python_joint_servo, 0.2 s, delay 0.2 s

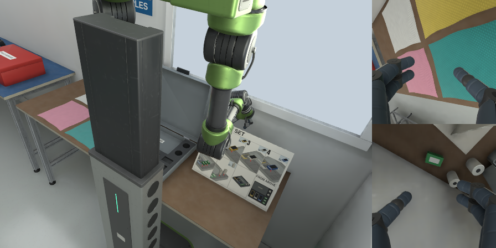R joints -9 -1 101 -26 -68 -112, 541 -170 197, 20 22 -96, -65 76 4, 69, tips 0 -44 146, 12 43 146, -12 42 146. L joints 64 -13 112 1 -103 -2, 247 549 185, 29 51 -81, -37 -72 -59, 60, tips 0 39 146, 12 -38 147, -12 -38 147. Torso joints 824. Base. Camera -558 -476 982, 70 40 -59, 55 -83 9
right.servo_j([-0.149, -0.020, 1.768, -0.449, -1.187, -1.963])
right.gripper.move(0.069)
right.move_thumb(0.000, -0.044, 0.146)
right.move_index(0.012, 0.043, 0.146)
right.move_middle(-0.012, 0.042, 0.146)
left.servo_j([1.124, -0.235, 1.959, 0.019, -1.796, -0.043])
left.gripper.move(0.060)
left.move_thumb(0.000, 0.039, 0.146)
left.move_index(0.012, -0.038, 0.147)
left.move_middle(-0.012, -0.038, 0.147)
torso.move(0.824)
base.move(0.000, 0.000, 0.000)

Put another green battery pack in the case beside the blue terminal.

right.servo_j([-0.209, 0.067, 1.534, -0.563, -1.264, -1.654])
right.gripper.move(0.070)
right.move_thumb(0.000, -0.043, 0.146)
right.move_middle(-0.012, 0.043, 0.146)
left.move_thumb(0.000, 0.040, 0.146)
left.move_middle(-0.012, -0.039, 0.147)
